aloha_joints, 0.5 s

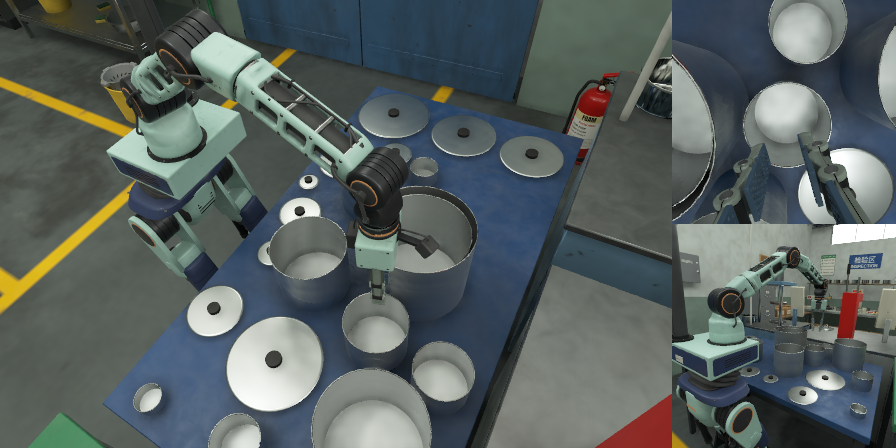R joints 16 51 11 62 -9 68 -24, 655 -118 249, 0 0 -100, 32 -95 0, 32. Torso joints 408. Base. Camera 866 -507 971, -39 51 -77, 85 51 -9
[0.286, 0.882, 0.194, 1.077, -0.161, 1.193, -0.424, 0.23, 0.408, 0.000, 0.000, 0.000]

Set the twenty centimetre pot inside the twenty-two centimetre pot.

[0.427, 1.032, 0.248, 0.855, -0.231, 1.267, -0.920, 0.23, 0.408, 0.000, 0.000, 0.000]
